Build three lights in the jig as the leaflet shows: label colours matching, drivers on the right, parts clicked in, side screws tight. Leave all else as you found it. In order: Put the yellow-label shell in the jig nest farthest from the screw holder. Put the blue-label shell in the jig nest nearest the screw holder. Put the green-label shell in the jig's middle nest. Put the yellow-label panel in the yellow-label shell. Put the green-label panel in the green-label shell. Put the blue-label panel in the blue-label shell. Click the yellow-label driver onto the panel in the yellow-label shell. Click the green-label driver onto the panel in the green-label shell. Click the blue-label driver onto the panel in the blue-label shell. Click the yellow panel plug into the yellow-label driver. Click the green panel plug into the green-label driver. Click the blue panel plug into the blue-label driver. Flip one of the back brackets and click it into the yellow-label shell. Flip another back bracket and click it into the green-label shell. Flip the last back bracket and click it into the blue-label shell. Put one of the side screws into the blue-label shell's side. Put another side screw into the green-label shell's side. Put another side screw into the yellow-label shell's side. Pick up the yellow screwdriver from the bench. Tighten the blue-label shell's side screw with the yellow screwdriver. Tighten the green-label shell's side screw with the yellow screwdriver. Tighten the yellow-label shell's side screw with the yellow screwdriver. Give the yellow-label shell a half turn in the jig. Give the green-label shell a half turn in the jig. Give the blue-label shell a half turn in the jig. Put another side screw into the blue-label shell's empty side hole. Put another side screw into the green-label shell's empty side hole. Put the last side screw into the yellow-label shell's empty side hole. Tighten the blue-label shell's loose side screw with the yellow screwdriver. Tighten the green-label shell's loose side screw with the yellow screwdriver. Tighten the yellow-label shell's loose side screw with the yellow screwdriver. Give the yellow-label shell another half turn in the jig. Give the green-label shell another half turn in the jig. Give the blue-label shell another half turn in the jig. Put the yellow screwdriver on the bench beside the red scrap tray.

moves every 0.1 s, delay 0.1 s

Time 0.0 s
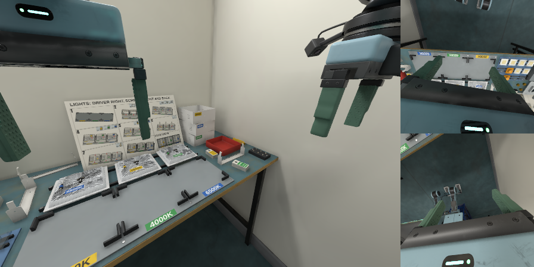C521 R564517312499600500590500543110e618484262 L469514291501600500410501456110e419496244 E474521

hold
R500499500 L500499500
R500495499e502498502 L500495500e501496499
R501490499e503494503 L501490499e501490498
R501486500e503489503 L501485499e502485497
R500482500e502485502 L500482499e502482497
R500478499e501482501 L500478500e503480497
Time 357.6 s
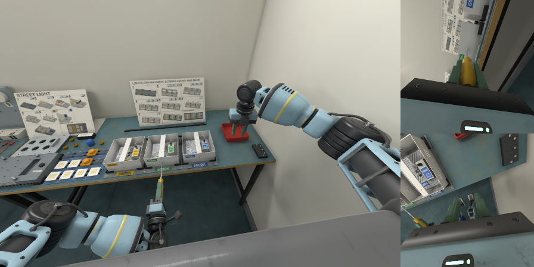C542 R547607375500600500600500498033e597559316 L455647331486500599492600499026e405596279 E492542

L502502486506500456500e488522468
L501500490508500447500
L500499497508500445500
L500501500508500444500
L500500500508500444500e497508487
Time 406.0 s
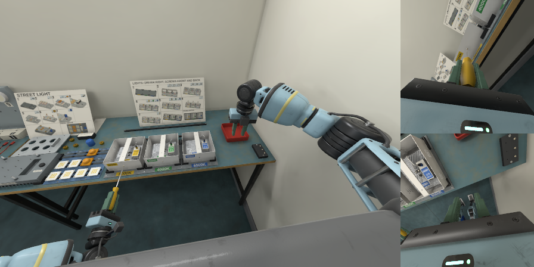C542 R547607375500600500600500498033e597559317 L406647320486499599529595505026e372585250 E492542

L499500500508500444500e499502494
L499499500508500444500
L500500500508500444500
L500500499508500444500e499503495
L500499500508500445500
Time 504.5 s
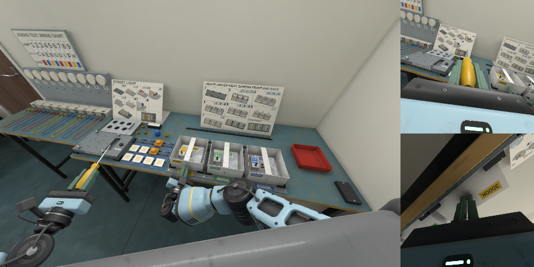C542 R483646359519500598412455517005e534600296 L404603321502500600600500498026e358557226 E492542

R501500502511501554500
R501500502511501555500
R501500502512501555500e504506495
R501500502512501555500
R501500502511501555500
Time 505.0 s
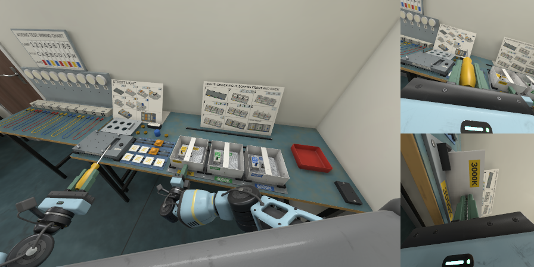C542 R483646358519500598492400501005e537604293 L405603321502500600600500498026e358557225 E492542

R502500502511501556500
R502500503512501556500
R502500502511501551500e502504495
R502500500507501532500
R501500498502501512500
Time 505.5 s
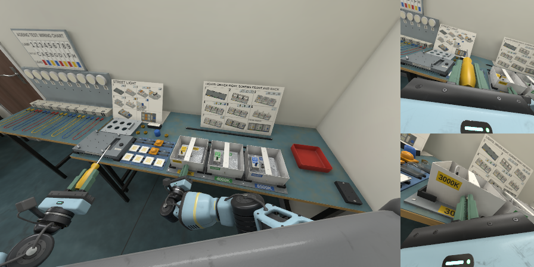C542 R483646358519500598577438485005e539608289 L404603321502500600600500498026e358557225 E492542

R501500497
hold
hold
hold
hold
R501500501
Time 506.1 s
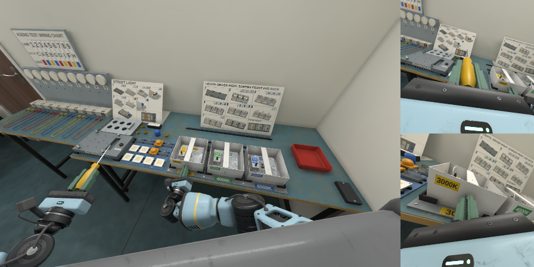C542 R483646358519501598580442485005e539608289 L405603321502500600600500498026e358557225 E492542

R501500503501500500510
R501500503500500500508
hold
hold
R500500498
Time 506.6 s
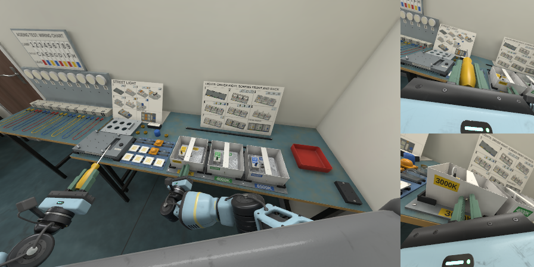C542 R484646359519500598580442485013e539608289 L404603321502500600600500498026e358557225 E492542

R498500490500500499500
R497498481500500498507
R499487481497499495500
R504475489495497493500
R510464501494496499500
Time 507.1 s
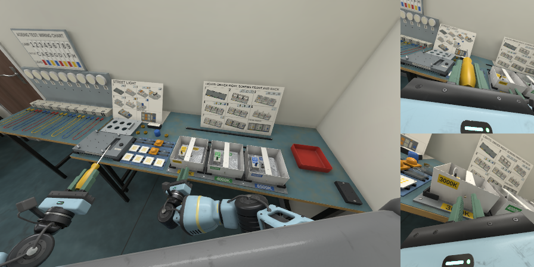C542 R483643352518502598577437488020e542609289 L405603321502500600600500498026e358557226 E492542

R517459510492496506500e541486527
R525461519489497507500e545482527
R532469523485498505500e546482522
R538477525481500503500e544482517
R541483526478502502500e539482514
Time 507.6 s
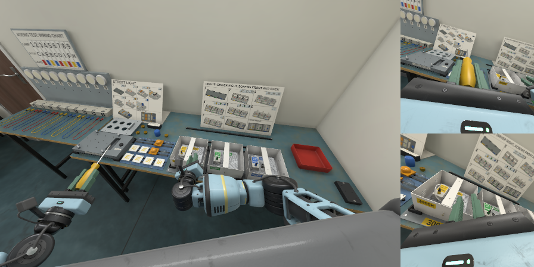C542 R496625359511526596581442506020e564603302 L404603321503500600600500497026e358557225 E492542

R542488526476504502500e534482511
R543491525474506503500e528481510
R544490523472508504500
R545489519471509506500
R545488515469511508500
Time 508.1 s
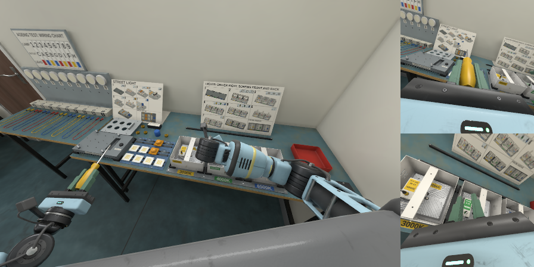C542 R519618372518568571586454522020e581592308 L404603321502500600600500498026e358557225 E492542

R544486511467512510500
R543483505466513513500
R541481500466513516500e511473511
R533482497471510515500e514469511
R524484496479508511500e512472508
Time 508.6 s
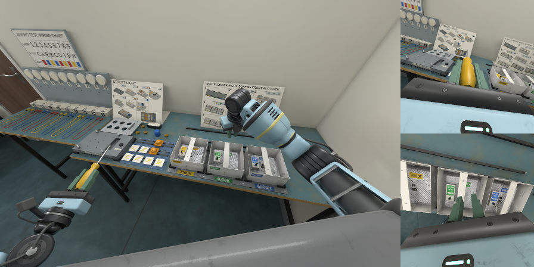C542 R543609376508599515598490519020e587581313 L405603321502500600600500498026e358557225 E492542

R512491497488504506500e506484504
Re502494502
R500501499
hold
hold
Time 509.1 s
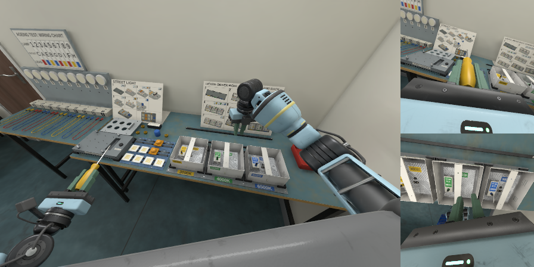C542 R547606375500600500599500515020e591573315 L405603321502500600600500498026e358557225 E492542

B498496495
B493490486
B488484476
B483478467
B479472461
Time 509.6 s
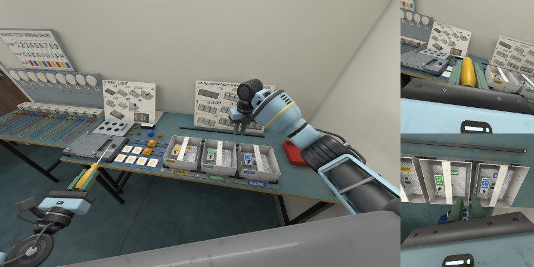C542 R548606375501600500599499514020e589573316 L405603321503500600600500497026e357556224 E492542

B476469456
B475468453
B475468452
B476468454
B478471458
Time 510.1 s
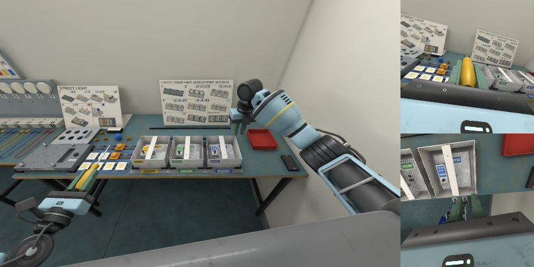C542 R547606375500600500599500515020e591573315 L404603321502500600600500498026e358557225 E492542

B481476464
B486481472
B491487481
B496494491
hold
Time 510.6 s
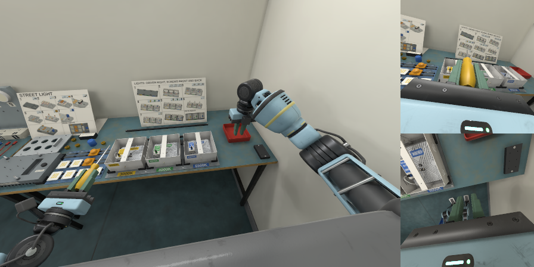C542 R547606375500600500599500515020e590573315 L404602321502500600600500498026e357557225 E492542

hold
hold
hold
hold
hold
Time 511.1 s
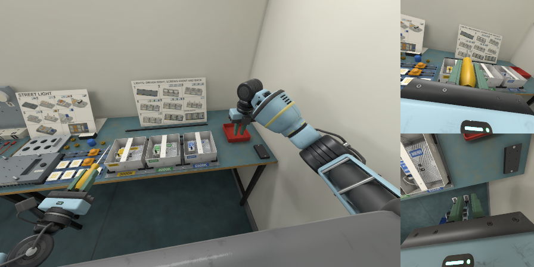C542 R547606375500600500599500515020e591573315 L404603321502500600600500498026e357556225 E492542

hold
L504502497500500501500
L510504493500500502500
L518507493500499503500
L525510494500499503500
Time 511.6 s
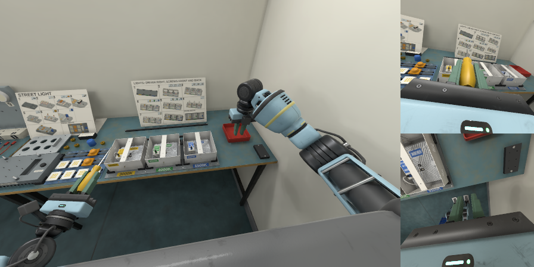C542 R547606375500600500599500515020e591573315 L407604319502500600600502498026e358557226 E492542

L532513495500498503500
L538516497500498503500
L544519498500498503500e519535543
L548520499500498503500e526539545
L552522501500498503500e534544544
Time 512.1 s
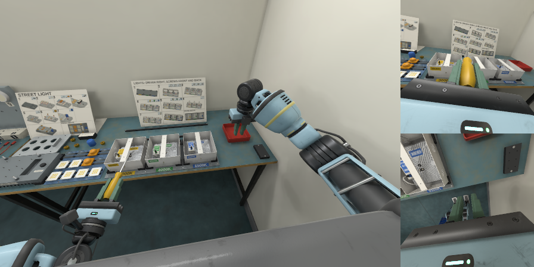C542 R547606375500600500599500515020e591573315 L427612317499500600600508501026e363571242 E492542

L555523502500498502500e542547540
L557524503500497502500e549547535
L558524504500497503500e554544530
L559525505500498503500e557540525
L559526506499498503500e559536519
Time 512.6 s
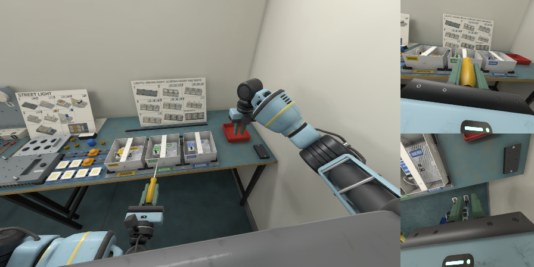C542 R547606375500600500599500515020e591573315 L461627319493499600599514507026e393599265 E492542

L557524508499497503500e560530514
L555523509499497502500e559525509
L552522509499498502500e556520505
L549521510499499503500e553515503
L544519511499499503500e550511501
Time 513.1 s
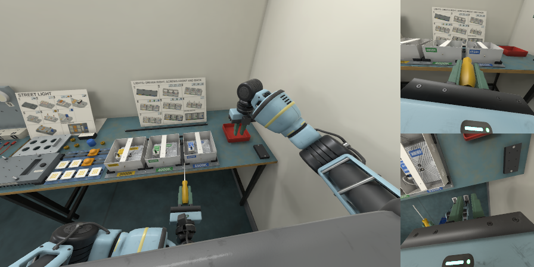C542 R547606375500600500599500515020e591573315 L487638324489499599598518511026e419611270 E492542

L539518511499499503500e546507499
L532514510499499503500e539504499
L525511510499499502500
L517509510499500502500
L510505510499500503500
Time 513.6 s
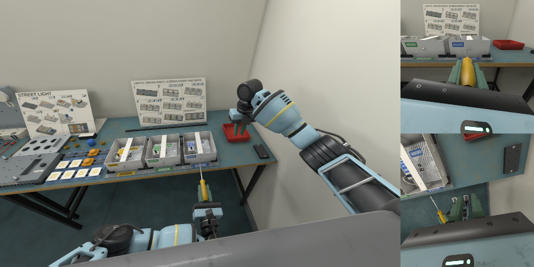C542 R547606375500600500599500515020e591573315 L506647331486499599596524514026e444614270 E492542

L505502506
hold
hold
hold
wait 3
L499500501504500475500
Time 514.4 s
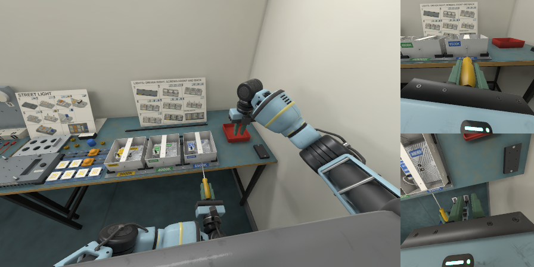C542 R547606375500600500599500515020e591573315 L507647332486500599596526514026e446614270 E492542

L499499501507500451500
L499500500508500442500e498508488
L499500500508500441500
L499501500508500441500
L500500500508500441500e500507489
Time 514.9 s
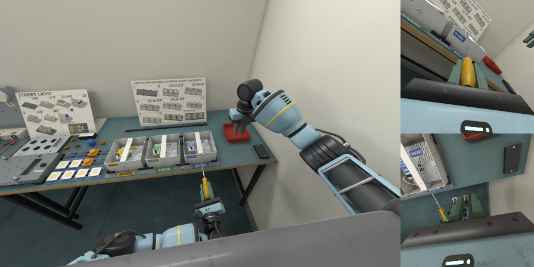C542 R547606375500600500599500515020e591573315 L507647332485500599578439511026e445618263 E492542

L500500500508500441500
L500500500508500441500
L500500499508500441500e501504490
L500500500508500440500
L500500500508500440500
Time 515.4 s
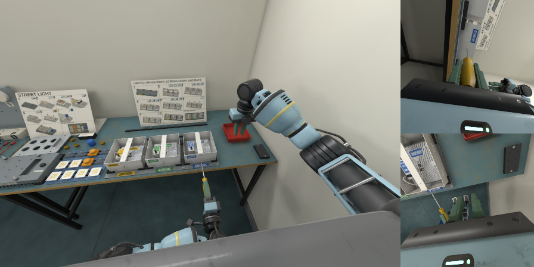C542 R548606375500600500599500515020e591573315 L507647332485500599491400499026e445621258 E492542

L500500500508500441500
L500500500508500441500e500503493
L500500500508500441500
L500500500508500441500
L501500500508500441500e501503493
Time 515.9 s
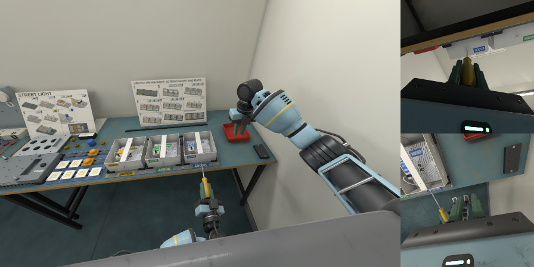C542 R547606375500600500599500515020e591573315 L507647333485501599404476486026e446623252 E492542

L501500500509501441500
L500499500508500443500
L499500499506500451500
L500500500506500461500
L500500500504500474500e501500500
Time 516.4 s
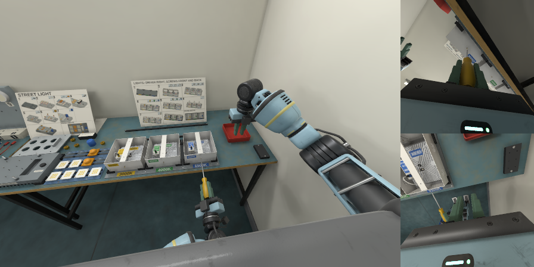C542 R547606375500600500599500515020e591573315 L507647332486501599424564489026e447625249 E492542

L501500500502500485500
L500500500501500493500
hold
hold
L500500500500500500500
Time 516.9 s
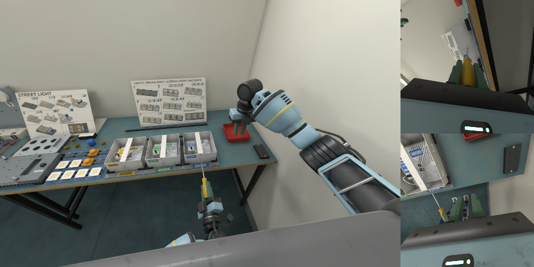C542 R547606375500600500599500515020e591573315 L507647332486500599445583492026e447625249 E492542

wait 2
L499499505
L498499510
L498499510
L499500507
L499500506
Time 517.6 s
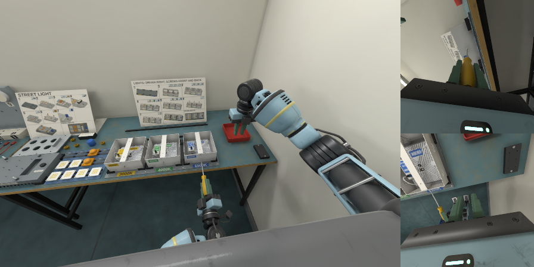C542 R547606375500600500599500515020e591573315 L506647336486500599444583492026e447624250 E492542

L499500506
hold
L500500503
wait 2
L499500504497500524500
L499499504493500548500e497497509
